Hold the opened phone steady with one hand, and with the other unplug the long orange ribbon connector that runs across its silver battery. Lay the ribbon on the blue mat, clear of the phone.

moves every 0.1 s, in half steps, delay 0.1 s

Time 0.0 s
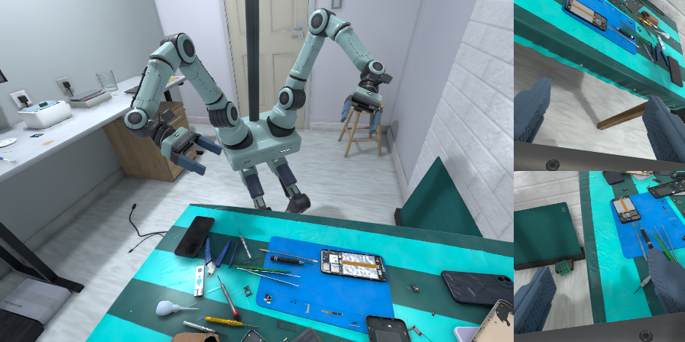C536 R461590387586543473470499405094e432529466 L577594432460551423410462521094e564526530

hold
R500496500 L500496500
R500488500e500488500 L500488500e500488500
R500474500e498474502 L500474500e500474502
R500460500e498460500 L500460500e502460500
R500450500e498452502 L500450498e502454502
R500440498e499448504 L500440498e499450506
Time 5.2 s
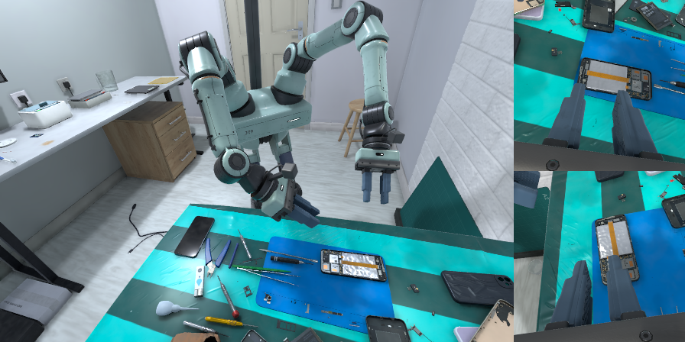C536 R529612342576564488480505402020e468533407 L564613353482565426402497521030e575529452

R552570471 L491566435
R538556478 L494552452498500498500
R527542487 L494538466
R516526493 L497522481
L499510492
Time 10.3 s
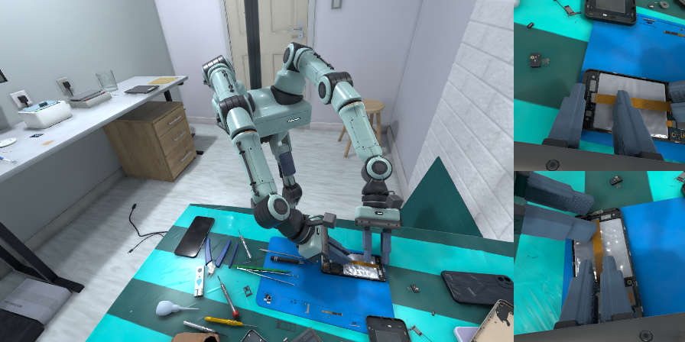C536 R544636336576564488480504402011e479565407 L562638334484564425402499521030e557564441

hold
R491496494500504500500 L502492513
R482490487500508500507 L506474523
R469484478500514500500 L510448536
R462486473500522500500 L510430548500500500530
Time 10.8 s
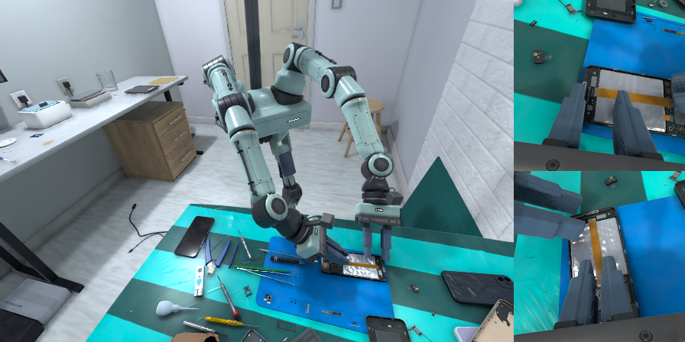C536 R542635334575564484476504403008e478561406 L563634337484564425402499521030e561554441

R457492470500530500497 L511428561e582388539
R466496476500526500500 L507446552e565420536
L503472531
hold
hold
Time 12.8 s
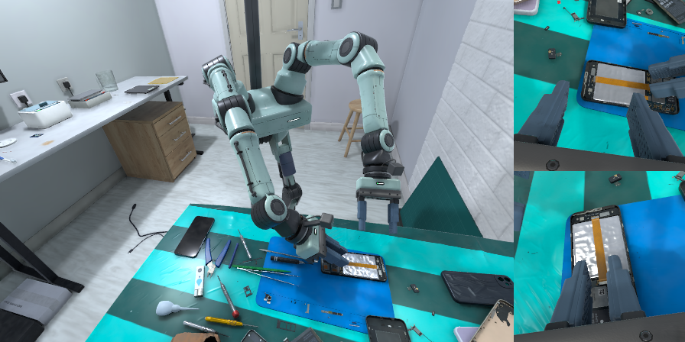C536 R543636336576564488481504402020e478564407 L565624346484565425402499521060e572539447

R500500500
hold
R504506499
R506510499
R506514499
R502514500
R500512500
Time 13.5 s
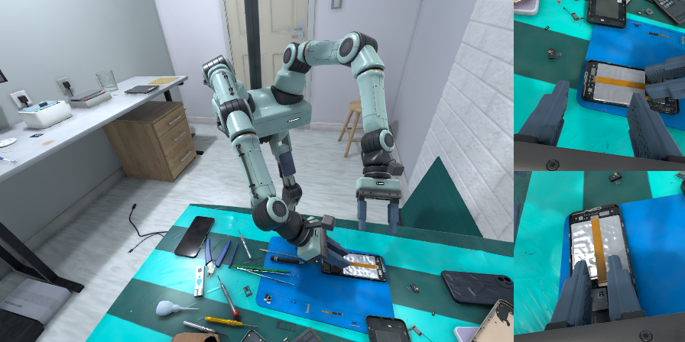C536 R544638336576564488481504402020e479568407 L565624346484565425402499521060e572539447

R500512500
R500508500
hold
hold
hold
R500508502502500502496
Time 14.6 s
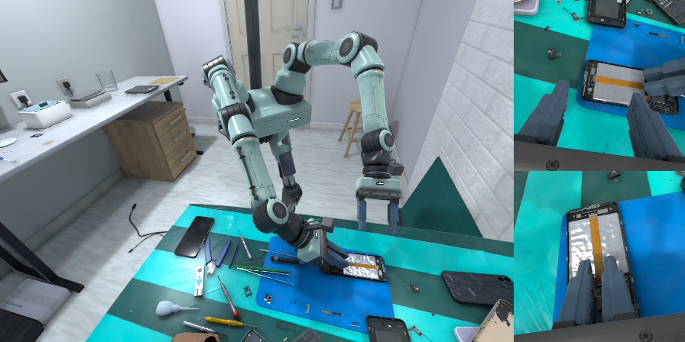C536 R544638335576564488481504402010e479570408 L565624346484564425402499521060e572539447

R501506504502500500497
hold
R501506504
R501502504
R501496504
R502492502
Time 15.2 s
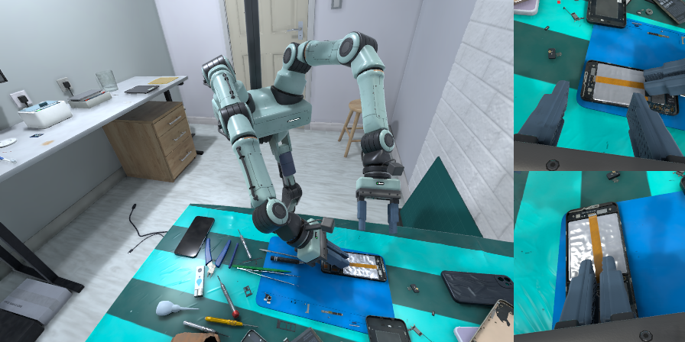C536 R544638335576564488481504402010e479570408 L565624346484565425402499521060e572539447

R502488500
R500486498
R500488500
R500490502
R500488502
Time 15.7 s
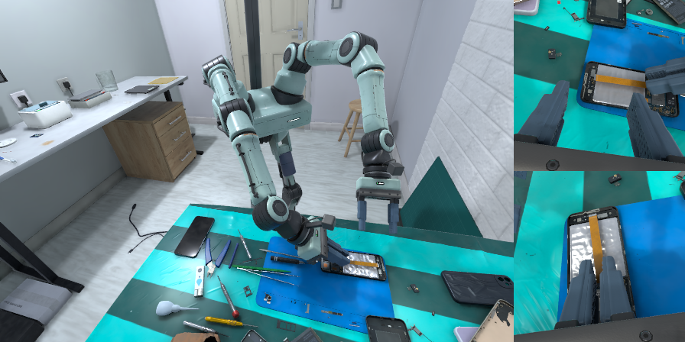C536 R544636336576564488481505402010e479566407 L565624346484564425402499521060e572539447

R500486500
R500486500
hold
hold
hold
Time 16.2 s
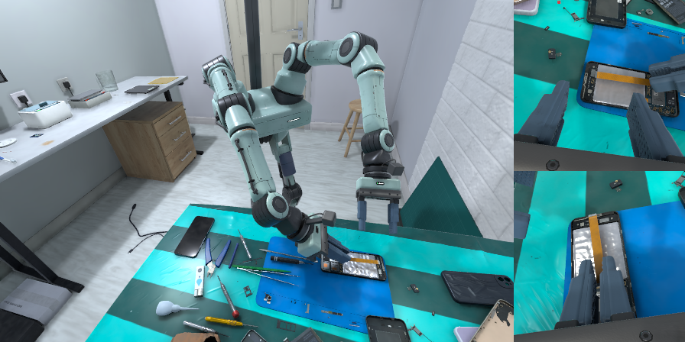C536 R544634336576564488481505402010e479563406 L565624346484564425402499521060e572539447

R500500500
hold
R498498500
R491494494500502500500
R482488489500506500500
R469486480500514500500
R460488472500524500500
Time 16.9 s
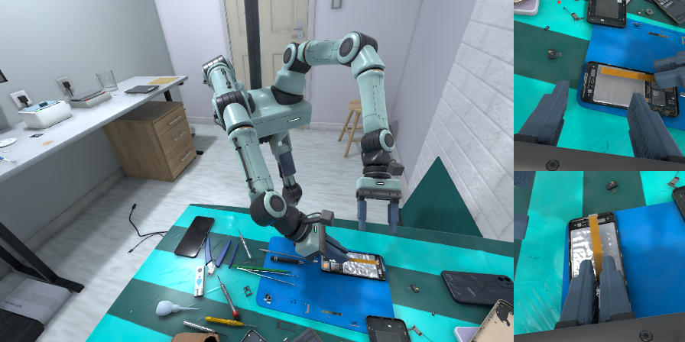C536 R541632334575564486478505403010e477560406 L565624346484565425402499521060e572539447

R451494469500534500500
R446500464500540500500
R446506464500542500500
R448514464500538500500
R452522471500530500500
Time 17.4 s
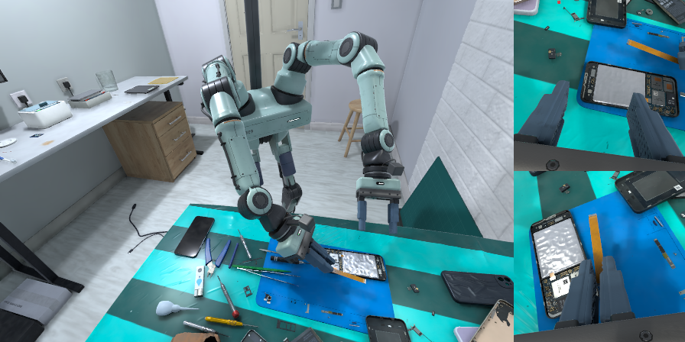C536 R530632326568564465451505413010e470551404 L565624346484564425402499521060e572539447

R460526476500520502500
R471528483
R482526489
R489524494
R494520497
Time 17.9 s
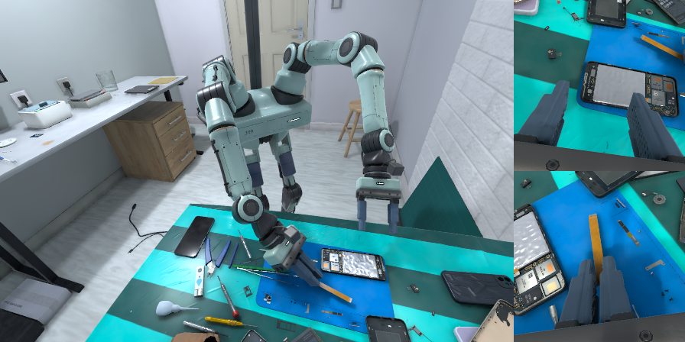C536 R523638323565565459444504417010e468555404 L565624346484565425402499521060e572539447

R498514498
R500510500
hold
R500502500
R500502500
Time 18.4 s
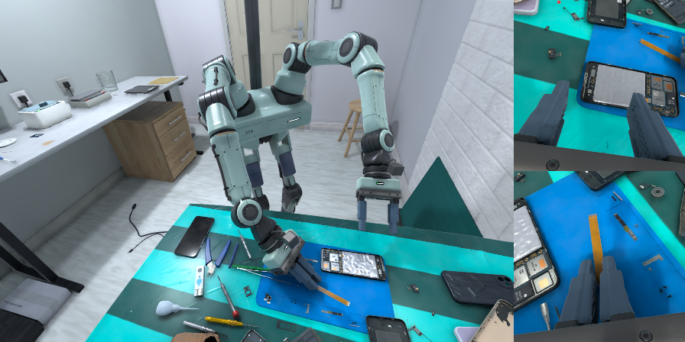C536 R523640322565565459444504417010e468557404 L565624346484565425402499521060e572539447

hold
hold
R500500500500500500511
hold
hold
hold
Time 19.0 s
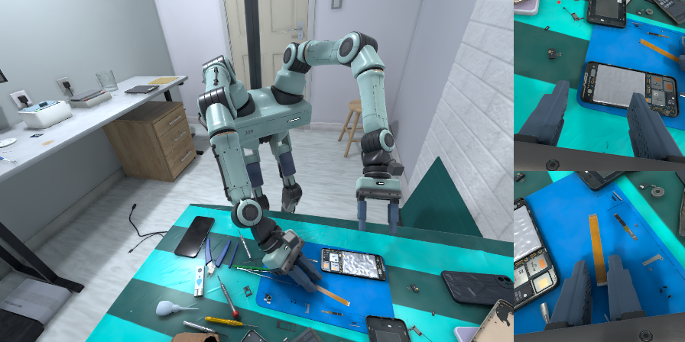C536 R523640322565565459444504417021e468558404 L565624346484565425402499521060e572539447

R500498500
R497488504
R493474507
R481454513
R468440521500500500539
R454430530
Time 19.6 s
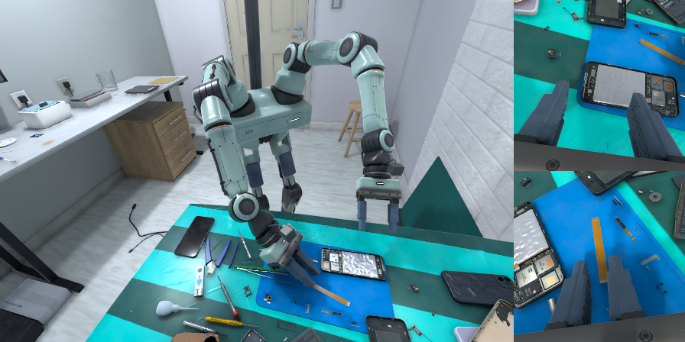C536 R520633324565564459444504418042e464548404 L565624345484564425402499521060e572539447

R445432537
R449444537
R456458531
R474476520e480466511
Re495484505
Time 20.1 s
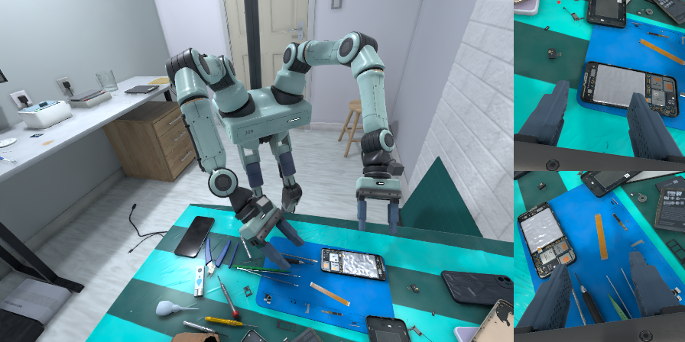C536 R510621331565564459444504418060e453533407 L565624346484565425402499521060e572539447

hold
hold
hold
hold
hold
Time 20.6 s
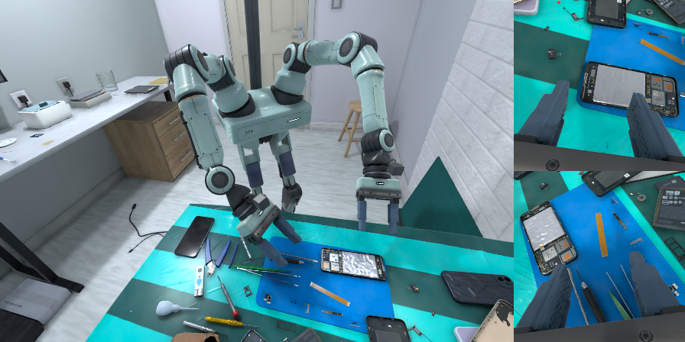C536 R510621332565564459444504417060e453532407 L565624345484565425402499521060e572539447

hold
hold
hold
hold
hold
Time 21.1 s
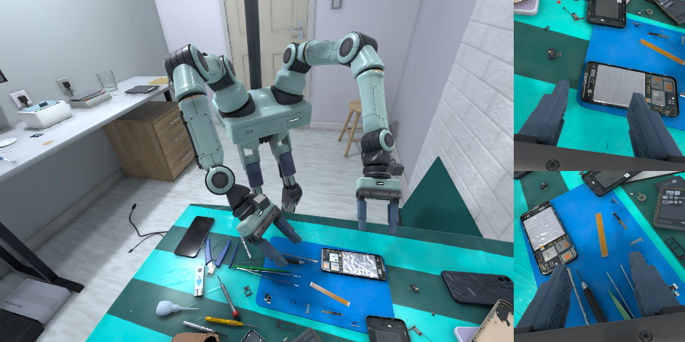C536 R510621332565564459444504417060e453532407 L565624346484565425402499521060e572539447

done
